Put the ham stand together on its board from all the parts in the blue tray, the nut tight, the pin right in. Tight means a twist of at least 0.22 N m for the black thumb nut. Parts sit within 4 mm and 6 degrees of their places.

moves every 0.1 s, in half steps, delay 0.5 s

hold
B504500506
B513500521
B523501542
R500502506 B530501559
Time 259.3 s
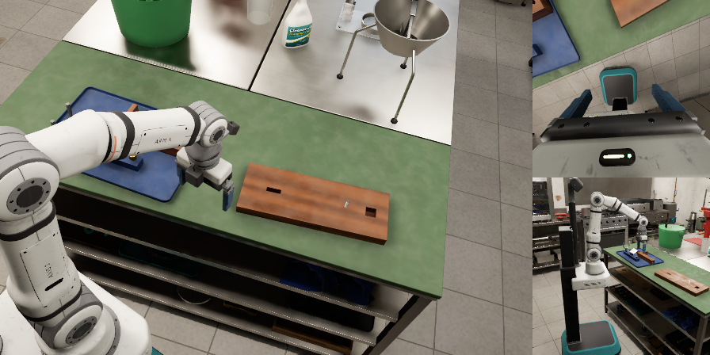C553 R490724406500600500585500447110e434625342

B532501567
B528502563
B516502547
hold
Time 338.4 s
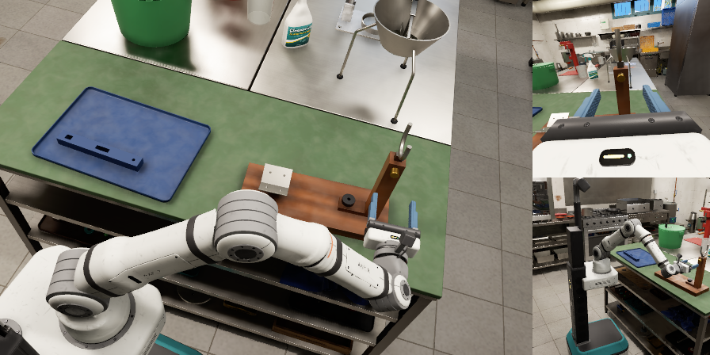C553 R598717407519500598598501481077e512661349

hold
hold
hold
hold
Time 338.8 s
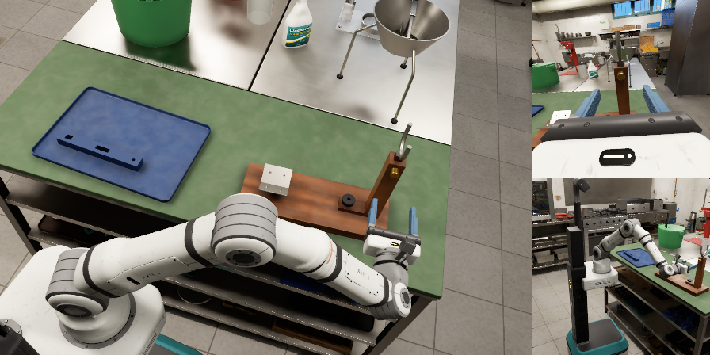C553 R597717403519500598598501481077e512661347

hold
hold
hold
hold
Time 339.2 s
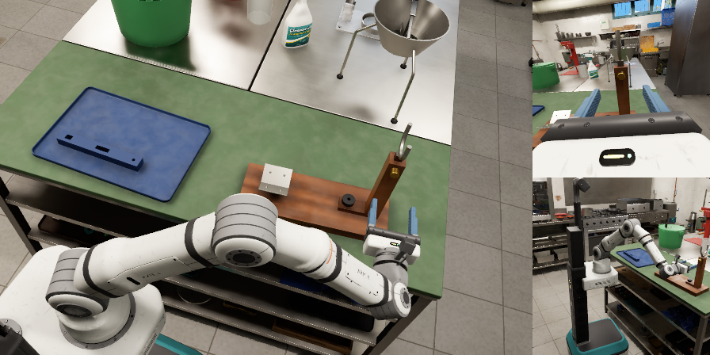C553 R597717403519500598598501481077e512661347

hold
hold
hold
hold
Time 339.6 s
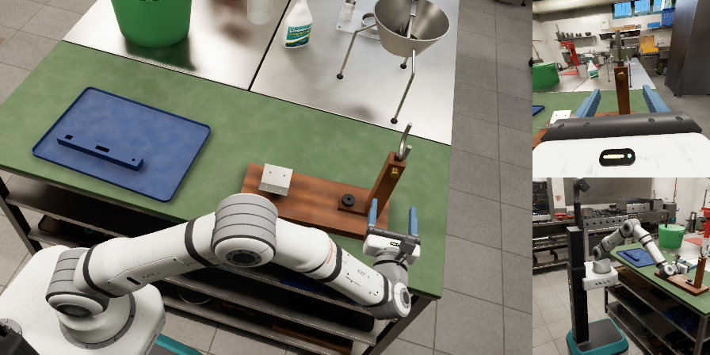C553 R597717403519500598598501481077e512661347

done
